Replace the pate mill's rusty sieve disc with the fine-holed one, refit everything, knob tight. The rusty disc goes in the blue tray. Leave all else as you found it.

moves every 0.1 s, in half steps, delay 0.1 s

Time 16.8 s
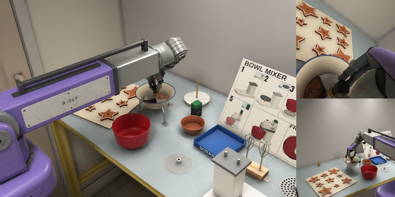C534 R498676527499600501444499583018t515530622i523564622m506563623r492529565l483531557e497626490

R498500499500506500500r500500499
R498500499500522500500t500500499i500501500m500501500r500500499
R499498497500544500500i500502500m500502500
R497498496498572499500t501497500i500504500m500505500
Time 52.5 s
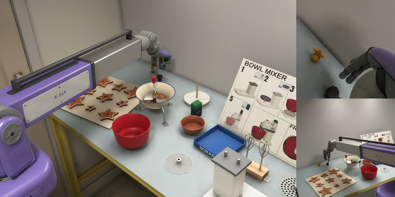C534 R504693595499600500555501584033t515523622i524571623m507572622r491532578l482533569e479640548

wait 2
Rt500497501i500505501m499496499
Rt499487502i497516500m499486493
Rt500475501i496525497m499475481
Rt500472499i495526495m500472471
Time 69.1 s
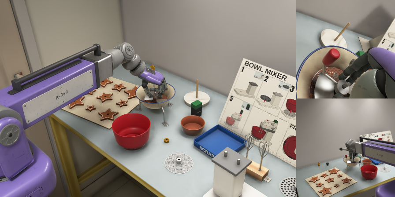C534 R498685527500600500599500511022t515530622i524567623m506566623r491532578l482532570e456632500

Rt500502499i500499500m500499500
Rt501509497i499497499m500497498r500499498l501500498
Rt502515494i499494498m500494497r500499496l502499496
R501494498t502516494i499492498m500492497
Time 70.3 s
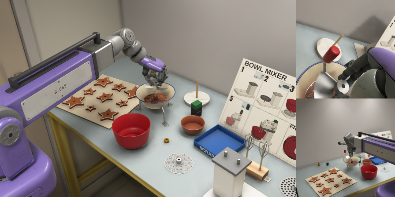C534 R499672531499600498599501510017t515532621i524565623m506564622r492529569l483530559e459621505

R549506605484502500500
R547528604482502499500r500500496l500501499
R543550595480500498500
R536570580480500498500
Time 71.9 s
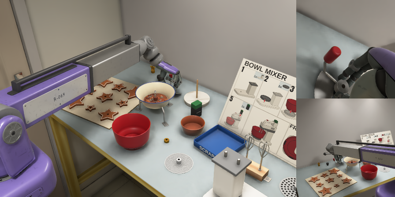C534 R516703566499596471600503507017t515532621i524565623m506564622r492529564l483531557e476649553

Rt501511497i499494499m499495498
R499498497500502500500t500504499i500498499m500498499r500500499
R499498497501504498500t500499500i500501500m500501500r500500501
Rr499500500
R500498496500502500500t500499500i500501500m500501500r500500499
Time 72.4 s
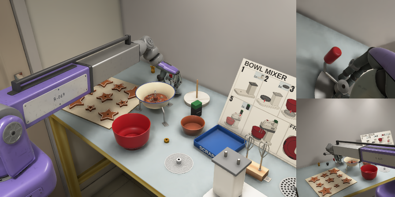C534 R515703566500596471600502505020t515530621i524566623m506565623r492529565l483531557e476649554

R500498496500502500500i500501500m500501500r500500499
R499498497500504500500t500497500i500503500m500503500
Rt500496500i500504500m500504500
R500490500t500496500i500503500m500504500r500500503l500500502
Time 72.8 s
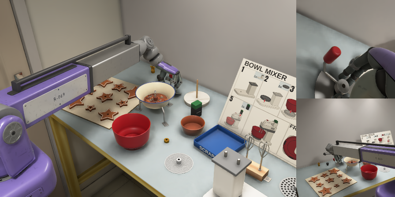C534 R515703566499596471600502504024t515528621i524568623m506567623r492529565l483531557e476649554

R501478503t500497500m500503500r500501507l500500506
R501462507r499501505l500499507
R499450511501500498500r499502508l500501508
R496432507504500497500t500499500i500501500r500501503l500501504
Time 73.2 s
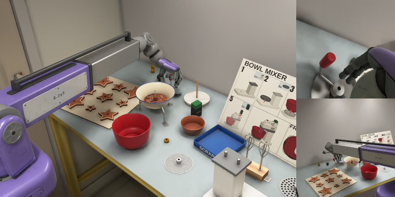C534 R515696568499596471600502503031t515525621i524570623m506571623r492530572l482530564e476644556

R494420499507502499500r500501503
R485414478512502500500r500501503l500501502
R476420452513500501500
R467436424516500500500l500501505
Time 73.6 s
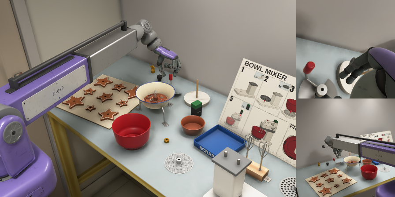C534 R513683566500597476600501503032t515524621i524571623m506571623r492531576l482532567e474633553

R463452406521502500500r500500501
R462470396521502500500l500501502
R463480394518502501500l500500501
R463488394516502500500l500500501
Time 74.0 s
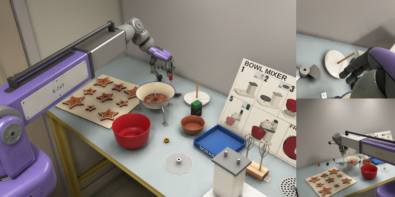C534 R506674548500599490600501502032t515524621i524571623m506571623r492531578l482532570e466624530

R465494403513502501500
R471502417511500501500
R478510442506500501500
R487514465
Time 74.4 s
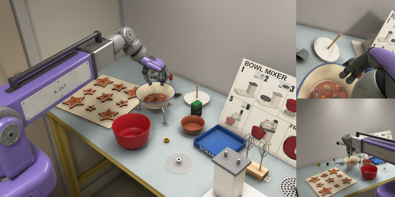C534 R499674530499600499600501502032t515524621i524571623m506571623r492531578l482532570e458623507

R495512484
R499508493500500500500
hold
hold
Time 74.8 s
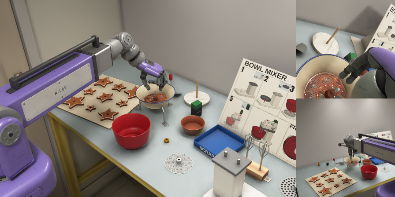C534 R498676527500600500600500502032t515524621i524571623m506571623r492531578l482532570e456625502

hold
R501510498t500502500i500498500m500498500
R501524498i500501500m500499500
R501538498t501507499i499498500m500497499r500499497l501500499
R501544498t500501500i500499500m500499500r500500499l500500501
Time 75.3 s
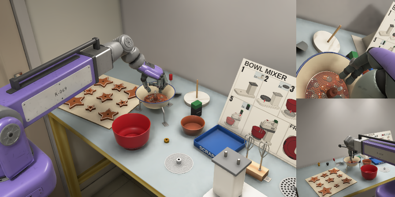C534 R498681527500600500600500502028t515527621i524571623m506569622r492531578l482532570e456629502

R501538498t500501500i499500500m500499500l500500501
R501528498t501506498i500497499m500496499r500500498l501500499
R499518497t500498501i500499501m500500501r499500500l500501501
R499510497t500502500i500499500m500499500l500501500
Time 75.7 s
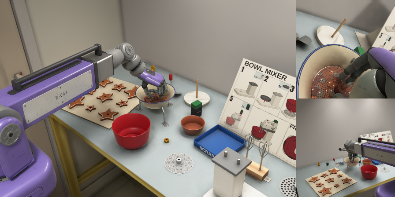C534 R498687528500600500600500502022t516531620i523569622m506567622r492531577l482532570e457634502

R499504497t499496502i500502501m500502501r500500501l500501501
R501500498t500499500i500499499
Rt500497501i501500500l501500501
Rt500498500i500499500
hold
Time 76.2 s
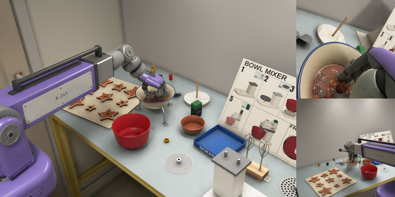C534 R498688527499600500600501502027t515527622i524569623m506568623r492531578l482532571e457635502

Rt500504500i500497500m500496500
Rt500505500i500494500m500495500
Rt500505500i500493499m500495500
Rt500504500i500494499m500495500
Rt500504500i500496499m500495500
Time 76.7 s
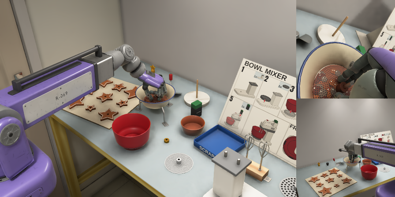C534 R498688527499600500600501502016t515531622i524562623m506563623r492531579l482532571e457635502

Rt500504500m500495500
Rt500499500
Rt500504499i500502501m500498499r500500499
Rt501509497i499500500m500496498r500499496l501500498
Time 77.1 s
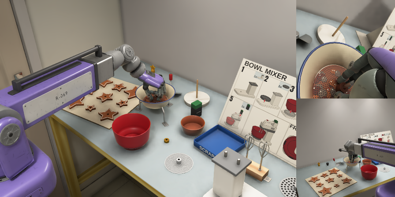C534 R498688527500600500600500502013t515533622i524561622m506560624r492531578l482532571e457635502

Rt501513495i499497499m500494497l501499496
R499492497t500507498i499499500m500496498r500499496l502499496
R501482498t500507498i500498500m499495498r500499496l502499496
R501466498i500497499r500499496l502500496
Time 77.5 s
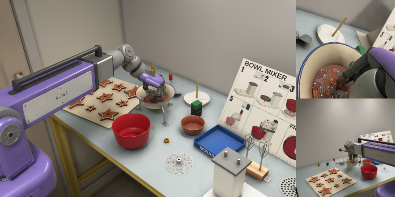C534 R498687527500600500600500502011t516535622i523562623m507560623r492530575l483531566e456635502

R501454498t500508497i500495499m499493497r500499496l501499496
R499446497t500509497r500499496l501499496
R499444497m500494498r500499496l500499496
R512448491504502497500t500510497m500494498r500499496
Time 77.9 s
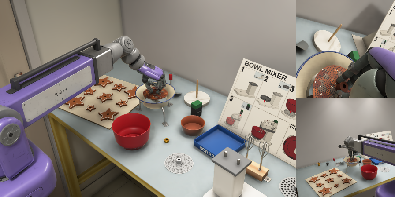C534 R498678527499600500600501502010t516535622i524561623m506559623r492529571l484530561e456628502

R531454478508502493500t500512496i499496499m500493497r500499496
R555466462516500484500t500513496i499495499m500492497r500500496l500501498
R582478452524500474500
R597490444528502465500r500500497
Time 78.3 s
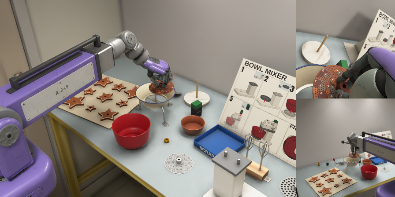C534 R506670523507599508600493501009t516536622i524561623m506559623r492528566l483530558e459622497

R610500438530504459500t499512495r500500497
R608508430527506460500
R603512422518506469500
R593516412504506481500
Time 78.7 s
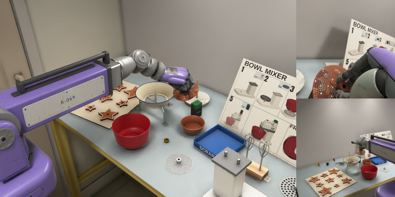C534 R531671509534591526594467494009t516535622i524560622m506558623r492528564l483531557e470633477

R582520402492506498500
R573528394483506514500
R568536391475504528500
R562548402474504538500
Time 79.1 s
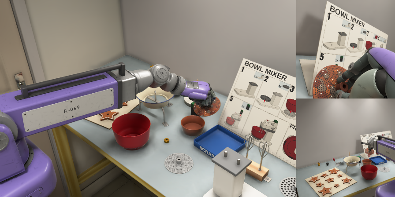C534 R545675491530594518595470493009t516535622i524560622m506558623r492528564l483531557e480635468

R553560417475502541500
R541566438480502537500
R528562463488502525500
R515548481494502515500
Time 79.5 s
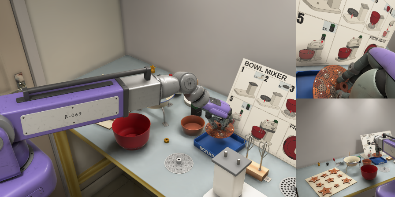C534 R554688475505600503600495495009t516535622i524560622m506559623r492528564l483531557e499636461

R507530492496500507500
R501518498
R498510499499500502500
R498506499
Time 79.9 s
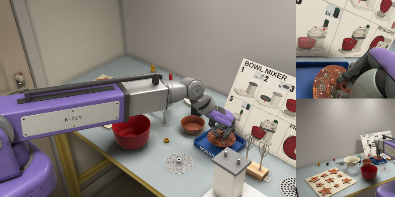C534 R555695473500600500600500495009t516535622i524560622m506559623r492528564l483531557e505641460

hold
hold
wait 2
R496512500497500496500
R492526502495500493500
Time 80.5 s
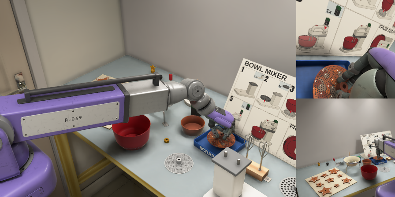C534 R555695473499600500600501495009t516535622i524560622m506559623r492528564l483531557e505641460

R492534502495500493500t498512496m500492496
R497532501
R498526499
R499516497
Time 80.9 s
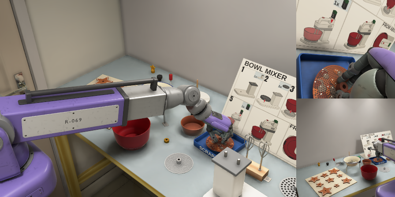C534 R554702474503600497600497495009t515535622i524560622m506558623r492528564l483531557e502647462

hold
hold
hold
R500500500498502499500t500507498i499498500m500496499r500500499
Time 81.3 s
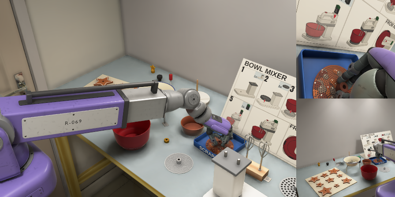C534 R554704474503600497600497495009t515535622i524560622m507559623r492528564l483531557e502649462

Rt501500500i500501500m500500501r500500501
R498498499500504500500t500499500m500501500r499500500
Rr500500499
Rt499499500i500501500m500501499r500500499
